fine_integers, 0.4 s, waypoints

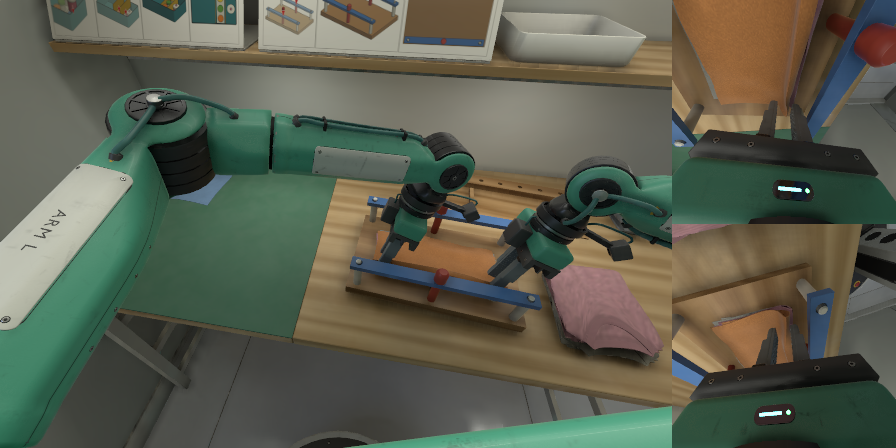R 397 -333 72, -5 32 -95, -92 35 17, 20. L 470 -143 71, -6 31 -95, -92 35 17, 20. Base. Head -6 46. Camera 135 -11 516, 69 -7 -72, -10 -99 0
39700,-33287,7233,-16587,24646,4459,1966,46962,-14307,7149,-16736,24748,4432,2010,0,0,0,-1002,7996

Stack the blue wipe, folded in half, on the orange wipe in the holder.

39785,-33942,9282,-16599,24645,4425,1966,47061,-14943,9145,-16722,24747,4421,2010,0,2,-2,-981,7992
